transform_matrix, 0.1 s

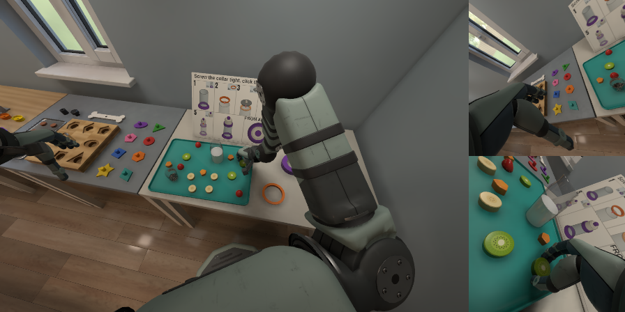R 475 -197 17, 0 0 -100, 97 24 0, 34, tips 13 16 105, 20 63 105, 5 63 105, -9 34 53. L 462 280 299, 0 -1 -100, -100 0 0, 81, tips 13 10 103, 18 -89 104, 3 -89 105, -11 -90 102. Base. Head -20 54. Camera 123 -24 612, 55 -20 -81, -34 -94 0
right matrix: -0.239 0.971 0.000 0.475 0.971 0.239 0.005 -0.197 0.005 0.001 -1.000 0.017; gripper: 0.034; thumb: 0.013 0.016 0.105; index: 0.020 0.063 0.105; middle: 0.005 0.063 0.105; ring: -0.009 0.034 0.053
left matrix: 0.000 -1.000 0.002 0.462 -1.000 0.000 -0.007 0.280 0.007 -0.002 -1.000 0.299; gripper: 0.081; thumb: 0.013 0.010 0.103; index: 0.018 -0.089 0.104; middle: 0.003 -0.089 0.105; ring: -0.011 -0.090 0.102
base: 0.000 0.000 0.000
head: -0.350 0.943

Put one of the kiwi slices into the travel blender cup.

right gripper: 0.019; thumb: 0.013 0.020 0.104; middle: 0.005 0.061 0.104; ring: -0.009 0.035 0.051
left matrix: 0.000 -1.000 0.003 0.462 -1.000 0.000 -0.006 0.280 0.006 -0.003 -1.000 0.299
